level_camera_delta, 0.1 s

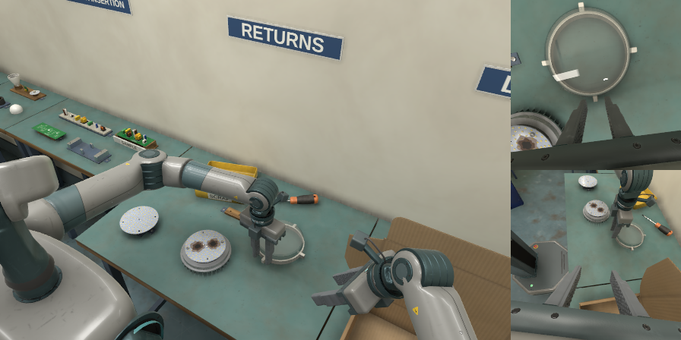R 149 702 460, -39 82 43, 74 0 68, 60. L 11 932 727, 0 100 0, 79 0 -61, 36. Base. Camera 968, -1 63 78, 100 1 0

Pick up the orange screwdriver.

R500500500500500500500 L503451524500509493500 B500500500
